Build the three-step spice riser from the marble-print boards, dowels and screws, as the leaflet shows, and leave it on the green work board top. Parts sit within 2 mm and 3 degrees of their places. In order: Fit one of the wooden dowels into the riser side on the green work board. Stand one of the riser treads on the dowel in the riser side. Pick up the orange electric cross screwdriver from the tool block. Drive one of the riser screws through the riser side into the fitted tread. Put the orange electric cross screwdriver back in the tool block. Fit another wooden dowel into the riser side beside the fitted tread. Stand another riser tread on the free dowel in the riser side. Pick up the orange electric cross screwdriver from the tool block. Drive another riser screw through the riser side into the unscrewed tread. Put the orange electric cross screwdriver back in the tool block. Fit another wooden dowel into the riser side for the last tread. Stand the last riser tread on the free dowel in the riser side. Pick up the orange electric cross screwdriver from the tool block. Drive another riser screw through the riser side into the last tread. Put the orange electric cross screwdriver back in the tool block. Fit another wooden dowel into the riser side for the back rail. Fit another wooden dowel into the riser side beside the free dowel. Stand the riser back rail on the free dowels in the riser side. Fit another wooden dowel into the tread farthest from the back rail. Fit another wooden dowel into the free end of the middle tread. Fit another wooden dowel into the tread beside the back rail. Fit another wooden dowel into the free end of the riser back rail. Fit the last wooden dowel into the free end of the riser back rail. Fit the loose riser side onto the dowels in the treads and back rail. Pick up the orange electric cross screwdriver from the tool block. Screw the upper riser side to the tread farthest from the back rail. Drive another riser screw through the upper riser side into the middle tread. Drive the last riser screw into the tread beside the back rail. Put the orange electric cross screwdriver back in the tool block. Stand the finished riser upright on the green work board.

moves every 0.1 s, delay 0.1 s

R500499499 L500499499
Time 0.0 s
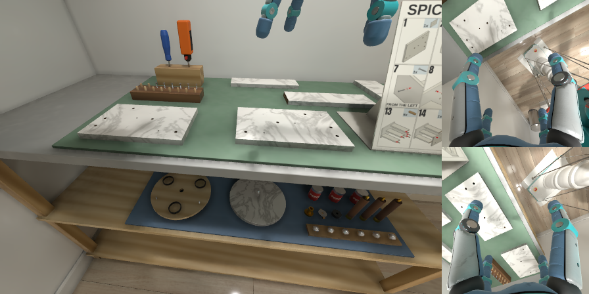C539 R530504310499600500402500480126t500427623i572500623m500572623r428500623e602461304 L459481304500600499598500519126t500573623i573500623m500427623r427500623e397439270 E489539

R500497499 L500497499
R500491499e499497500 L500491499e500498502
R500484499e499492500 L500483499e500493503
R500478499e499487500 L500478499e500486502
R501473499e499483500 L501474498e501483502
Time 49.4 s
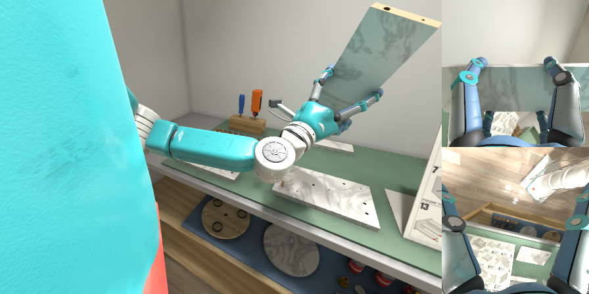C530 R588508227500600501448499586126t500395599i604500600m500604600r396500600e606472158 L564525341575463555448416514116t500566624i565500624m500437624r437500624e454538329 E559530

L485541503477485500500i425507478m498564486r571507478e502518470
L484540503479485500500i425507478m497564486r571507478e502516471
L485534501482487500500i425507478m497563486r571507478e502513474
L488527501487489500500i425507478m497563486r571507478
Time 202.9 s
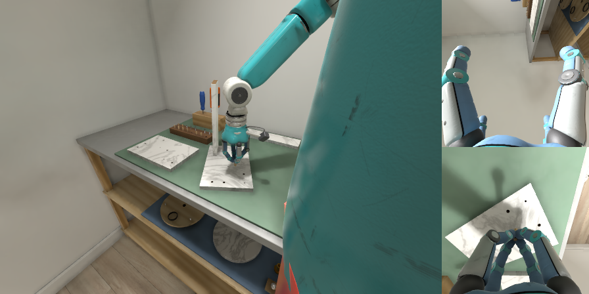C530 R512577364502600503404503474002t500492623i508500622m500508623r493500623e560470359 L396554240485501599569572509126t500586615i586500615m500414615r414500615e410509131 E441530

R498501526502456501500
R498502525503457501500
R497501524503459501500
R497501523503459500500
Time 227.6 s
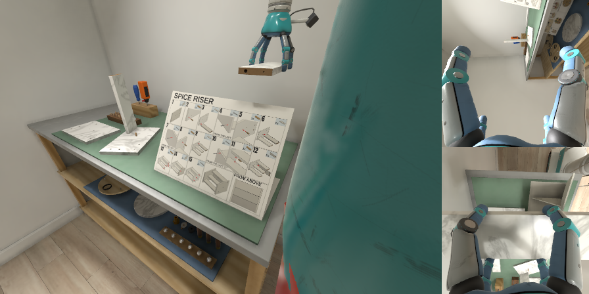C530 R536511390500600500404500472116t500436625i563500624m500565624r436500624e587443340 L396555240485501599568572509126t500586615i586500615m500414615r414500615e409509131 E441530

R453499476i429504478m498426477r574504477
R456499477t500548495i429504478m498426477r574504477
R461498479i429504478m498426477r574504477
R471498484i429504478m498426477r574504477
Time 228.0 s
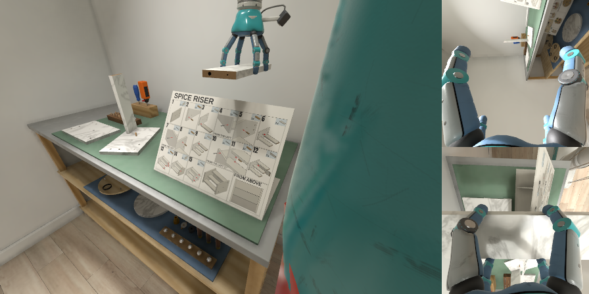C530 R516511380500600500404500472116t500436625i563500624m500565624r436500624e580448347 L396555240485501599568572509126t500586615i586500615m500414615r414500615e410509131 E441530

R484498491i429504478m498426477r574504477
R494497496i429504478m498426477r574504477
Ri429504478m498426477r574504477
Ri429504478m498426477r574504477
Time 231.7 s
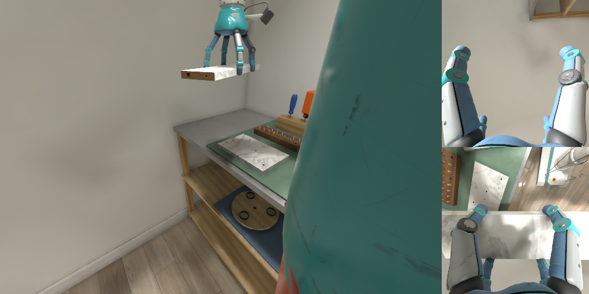C530 R507511375500600500404501472116t500435624i563500624m500564624r436500624e576452350 L396555240486501599569572509126t500586615i586500615m500414615r414500615e410509131 E441530

Ri430506480m497425477r574506476 B504505486
Rt499544497i430506480m497425476r574506476 B506504486
Ri431507480m497425476r574506476 B510503478
R499499501i431507480m497425476r574506476 L498500501 B514503466
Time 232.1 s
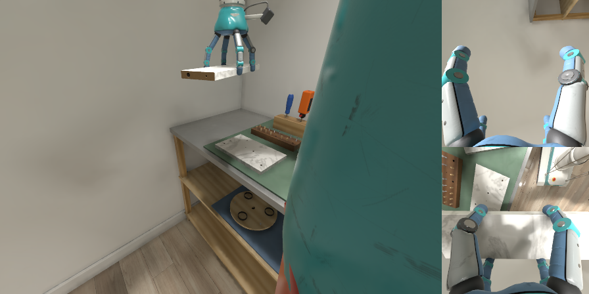C530 R507511375500600500404500472116t500435624i563500624m500564624r436500624e575452351 L396554240486501599568572510126t500586615i586500615m500414615r414500615e409509131 E441530

Ri431507480m497425476r574506476 B517503454
Ri431507480m496425476r574506476 L500499501 B521502442
R502498499i431507480m496425476r574506476 B524500434
Ri431507480m496425476r575506476 B527498426
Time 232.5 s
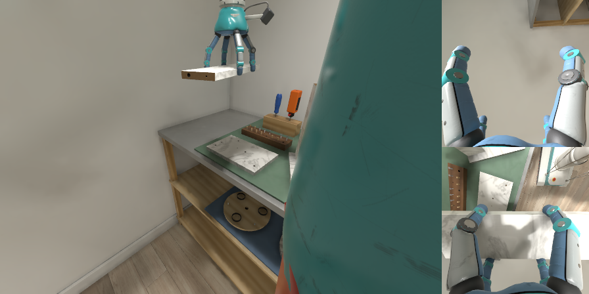C530 R507511375500600500404500472116t500435624i564500624m500564624r436500624e575452351 L395555241486501599568572510126t500586615i586500615m500414615r414500615e409509132 E441530

R501499501500501500500t499544497i431507480m496425476r575506476 L500499502 B530497420
Rt499544497i431507480m496425476r575506476 B533495417
Ri431507481m496425477r575506476 B534493418
Ri431507481m496425477r575507476 B536491421
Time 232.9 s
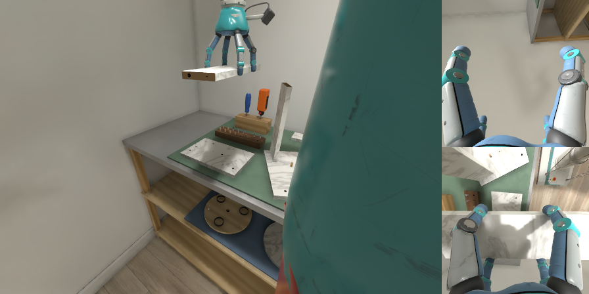C530 R507511375500600501404500473116t500435624i564500624m500564624r436500624e576452351 L395555241486501599568572510126t500586615i586500615m500414615r414500615e409510132 E441530

Ri431507481m496425477r575507476 B536489428
Ri431507481m496425477r575507476 B537487436
Rt499543498i431507481m496425477r575507476 B536485442
R499498500i431507481m496425477r575507476 B535484442
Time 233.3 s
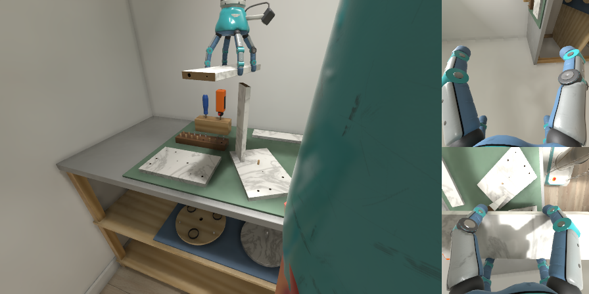C530 R507511375500600501404500473116t500435624i564500624m500564624r436500624e576452351 L395555241486501599568572510126t500586615i586500615m500414615r414500615e409510132 E441530

Rt499543498i431507481m496425477r575507476 B534482444
Rt499543498i431507481m496425477r575507476 B533480448
Rt499543498i431507481m496425476r575507476 B532478452
Rt499543498i431508481m496425476r575507476 B531477457
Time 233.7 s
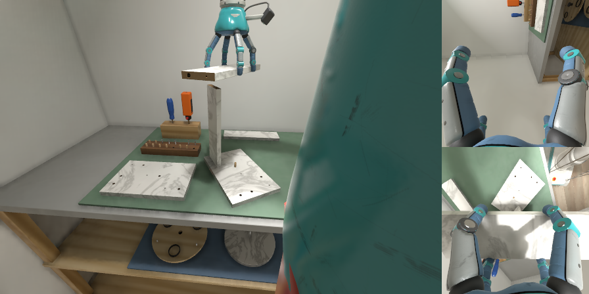C530 R507511375500600501404500473116t500435624i564500624m500564624r436500624e576452351 L396555241486501599568572509126t500586615i586500615m500414615r414500615e409510132 E441530

R500498500t499543498i431508481m496425476r575507476 B529476464
Rt499543498i431508481m496425476r575507476 B526475471
R500498500t499542498i431508481m496425476r575507476 L501499499 B523474479
Rt499542498i431508481m496425476r575507476 B519473488
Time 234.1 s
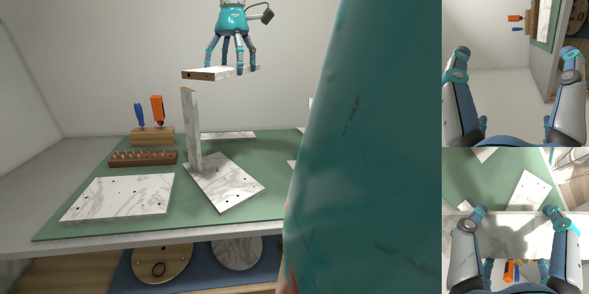C530 R507511375500600501404500473116t500435624i564500624m500564624r436500624e576452351 L396555241486501599568572509126t500586615i586500615m500414615r414500615e409510131 E441530

R500498499t499542498i431508481m496425476r575507476 B514472496
Rt499542498i431508481m496425476r575507476 B509471506
R501497498t499542498i432508481m496425476r575507475 L502498498 B505470515
R501497498500499500500t499542498i432508481m496425476r575507475 L502498497
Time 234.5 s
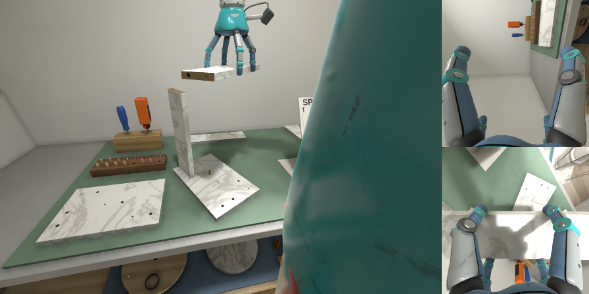C530 R507511375500600500404500473116t500435624i564500624m500564624r436500624e576452350 L396555241486501599569572509126t500586615i586500615m500414615r414500615e410509131 E441530

R501497499t499542498i432508481m496425476r575507475 L501498498
Rt499542498i432508481m496425476r575507475
Rt499542498i432508481m496425476r575507475
Rt499542498i432508481m496425476r575507475
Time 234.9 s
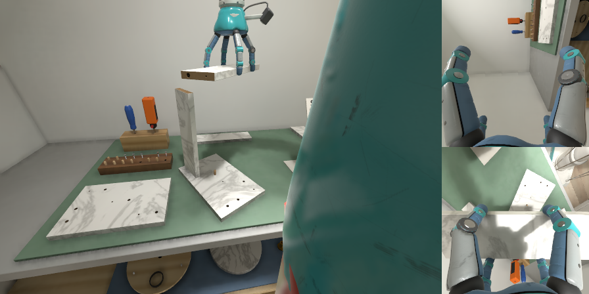C530 R507511375501600500404501472116t500435624i564500624m500564624r436500624e575452351 L396555240486501599569572509126t500586615i586500615m500414615r414500615e410509131 E441530

Rt499542498i432508481m496425476r575507475
Rt499542498i432508481m496425476r575508475
Rt499541498i432508481m496425476r575508475
Rt499541498i432508481m496425476r575508475
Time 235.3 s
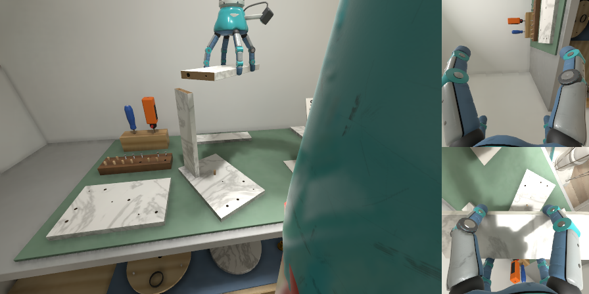C530 R507511376500600500404501472116t500435624i564500624m500564624r436500624e575452351 L396555241485501599568572509126t500586615i586500615m500414615r414500615e410509131 E441530

R501497500t499541498i432508481m496425476r575508475 B500500500
R500494504503499501500t499541498i432508481m496425476r575508475
R500490510508497501500t499541498i432509481m496425475r575508475
R499484519514495502500t499541498i432509481m496425475r575508475
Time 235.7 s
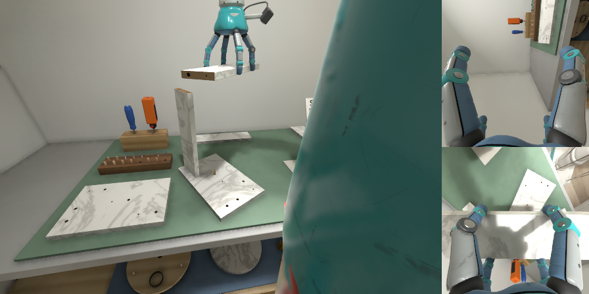C530 R507510376500600502404501472116t500435624i564500624m500564624r436500624e575452351 L396555241486501599569572509126t500586615i586500615m500414615r414500615e410509131 E441530

R498478527519493503500t499541498i432509481m496425475r575508475
R498474531522492503500t499541499i432509482m496425476r575508476
R498473532523492502500t499541499i432509482m496425476r575508475
R498472535525492501500t499541499i432509482m496425476r575508475
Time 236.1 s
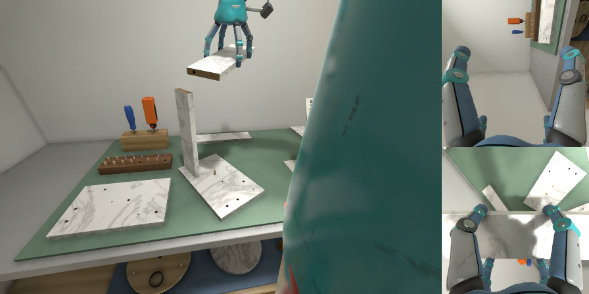C530 R506502388495596528407506463116t500435624i564500624m500564624r436500624e577450349 L396555241485501599568572509126t500586615i586500615m500414615r414500615e410509131 E441530

R498472536526492501500t499541499i432509482m496425476r575508475
R498471535526492500500t499541499i432509482m496425476r575508475
R499470532526492498500t499541499i432509482m495425476r575508475
R500468527526491496500t499541499i432509482m495425476r575508475
